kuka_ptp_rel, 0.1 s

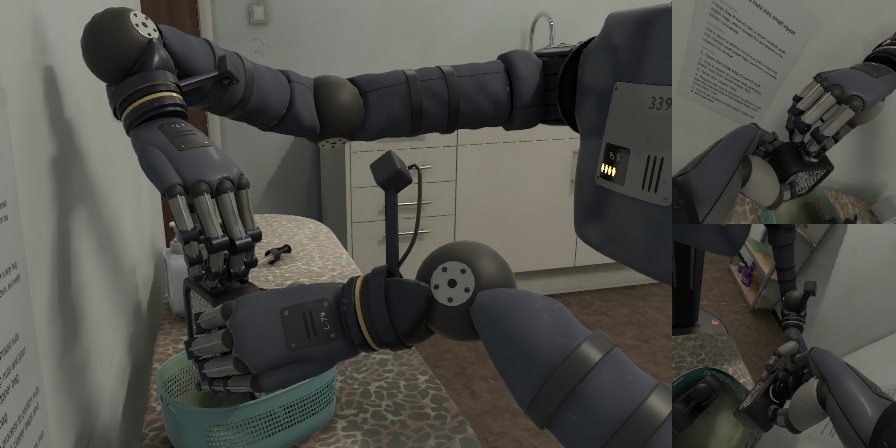R joints 84 9 -63 56 107 -99 -72, 558 11 938, 0 0 -100, -56 83 0, 39, tips 15 20 124, 21 74 125, 4 74 125, -12 75 122, -28 77 109. L joints 27 33 -39 123 15 -53 102, 548 38 886, 33 -83 -44, -94 -35 -5, 34, tips 15 -21 124, 21 -70 126, 4 -70 125, -12 -70 122, -28 -88 110. Torso joints 572. Camera 555 565 1126, -19 -94 -27, -98 20 -3

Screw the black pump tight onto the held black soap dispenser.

R: GRIP(30.3)
R: SET_thumb({thumb_x 0.1, thumb_y 1.0, thumb_z 0.0})
R: SET_index({index_x 0.0, index_y -1.3, index_z 0.0})
R: SET_middle({middle_x 0.0, middle_y -1.0, middle_z 0.0})
R: SET_ring({ring_x 0.0, ring_y -1.3, ring_z 0.0})
R: SET_little({little_x -0.1, little_y -1.3, little_z 0.0})
L: GRIP(19.3)
